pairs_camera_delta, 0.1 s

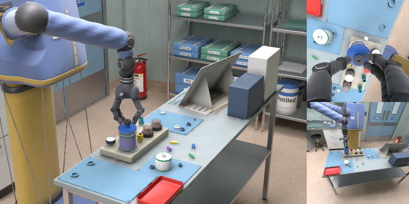R -114 77 2181, 0 92 39, -95 -12 29, 36, tips 0 -30 176, 15 28 178, -15 28 178. Base. Camera 1052, 0 -92 -38

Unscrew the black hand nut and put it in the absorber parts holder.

position x=-1 y=+0 z=-1 rotation rx=-0.4 ry=+21.5 rz=+9.4 grip=+1 thumb thumb_x=+0 thumb_y=+1 thumb_z=+0 index index_x=+0 index_y=+0 index_z=+0 middle middle_x=+0 middle_y=+0 middle_z=+0 | base forward=+0 left=+0 turn_left=+0.0
